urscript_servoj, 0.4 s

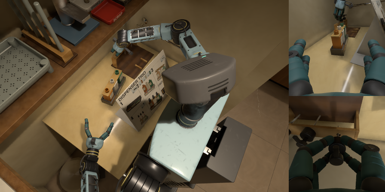R joints 78 52 -98 78 61 -58 -50, 616 -368 159, 40 -20 -89, 7 98 -19, 10, tips 19 -12 130, 19 14 130, -19 13 130, -19 -12 131. L joints 5 58 -50 104 -4 31 122, 407 97 165, 44 -90 -7, -89 -43 -14, 112, tips 19 66 131, 19 -66 131, -19 -66 131, -19 66 131. Torso joints 809. Base. Camera 85 240 1099, 20 -40 -90, -85 -52 4
servoj([1.3678, 0.9022, -1.7127, 1.3677, 1.0601, -1.0067, -0.8656]) # right
rq_move(231) # right
set_thumb([0.019, -0.012, 0.130]) # right
set_index([0.019, 0.014, 0.130]) # right
set_middle([-0.019, 0.013, 0.130]) # right
set_ring([-0.019, -0.012, 0.131]) # right
servoj([0.0804, 1.0129, -0.8714, 1.8183, -0.0620, 0.5362, 2.1368]) # left
rq_move(0) # left
set_thumb([0.019, 0.066, 0.131]) # left
set_index([0.019, -0.066, 0.131]) # left
set_middle([-0.019, -0.066, 0.131]) # left
set_ring([-0.019, 0.066, 0.131]) # left
set_torso([0.809])
set_base([0.000, 0.000, 0.0000])

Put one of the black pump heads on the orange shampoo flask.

servoj([1.4591, 1.0211, -1.6801, 1.6230, 1.0233, -1.1494, -0.7971]) # right
rq_move(255) # right
set_thumb([0.019, -0.004, 0.127]) # right
set_index([0.019, -0.001, 0.124]) # right
set_middle([-0.019, 0.001, 0.125]) # right
set_ring([-0.019, 0.001, 0.124]) # right
servoj([0.0812, 1.0124, -0.8718, 1.8181, -0.0622, 0.5347, 2.1375]) # left
set_base([0.000, 0.000, -0.0002])
